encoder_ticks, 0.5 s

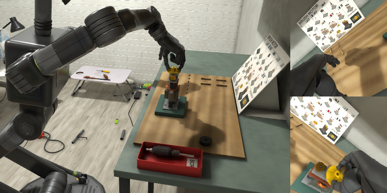R joints 132 11 -107 87 -94 78 -94, 561 7 199, 0 1 -100, 98 -19 0, 17, tips 15 25 124, 15 71 125, 6 43 69, -10 42 60, -22 40 54. L joints 99 62 -75 98 76 -71 26, 572 314 134, 1 0 -100, -98 19 -1, 90, tips 15 6 124, 24 -100 125, 7 -99 125, -10 -40 66, -22 -40 59. Torso joints 193. Base. Camera 452 -1085 601, 0 90 -44, 100 1 2
3546,2174,832,3033,982,2934,976,17,15,25,124,15,71,125,6,43,69,-10,42,60,-22,40,54,3172,2756,1195,3166,2917,1239,2339,90,15,6,124,24,-100,125,7,-99,125,-10,-40,66,-22,-40,59,193,0,0,2048

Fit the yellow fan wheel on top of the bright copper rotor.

3575,2207,849,3049,1004,2958,953,30,15,14,124,15,82,125,6,43,73,-10,40,65,-21,38,58,3173,2756,1195,3167,2917,1238,2340,89,15,5,124,24,-99,125,7,-99,125,-10,-40,66,-21,-40,59,193,0,0,2048
